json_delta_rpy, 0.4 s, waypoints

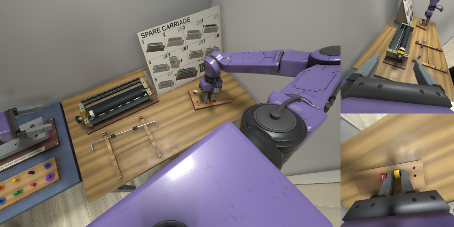R 330 -442 838, -21 9 -97, 39 92 0, 23. L 594 210 972, 5 -87 -50, -100 -6 0, 94. Base. Head -36 63. Camera 101 -37 1498, 37 -27 -89, -59 -81 0

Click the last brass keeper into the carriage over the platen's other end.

{"right": {"position": {"x": 0.0, "y": -0.3, "z": 1.9}, "rotation": {"roll": -0.2, "pitch": -0.1, "yaw": 0.4}, "grip": 0.00}, "left": {"position": {"x": 0.0, "y": 0.1, "z": 0.0}}}
